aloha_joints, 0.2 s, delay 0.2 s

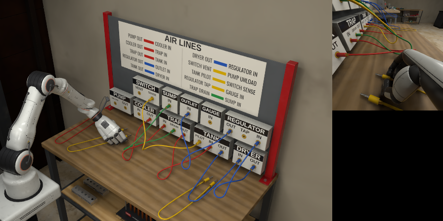R joints -14 36 103 -79 68 158, 685 -43 -2, 51 -18 -84, -33 -94 0, 0, tips 25 50 154, 26 82 156, 9 61 105, -14 57 93, -30 56 84. Torso joints 439. Base. Camera -499 -1284 1251, 67 53 -53, 62 -78 0
[-0.252, 0.627, 1.802, -1.383, 1.194, 2.761, 0.00, 0.025, 0.050, 0.154, 0.026, 0.082, 0.156, 0.009, 0.061, 0.105, -0.014, 0.057, 0.093, -0.030, 0.056, 0.084, 0.439, 0.000, 0.000, 0.000]

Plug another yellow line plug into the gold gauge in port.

[-0.253, 0.630, 1.802, -1.384, 1.195, 2.763, 0.00, 0.026, 0.064, 0.148, 0.028, 0.068, 0.150, 0.009, 0.061, 0.096, -0.014, 0.057, 0.086, -0.029, 0.057, 0.078, 0.439, 0.000, 0.000, 0.000]
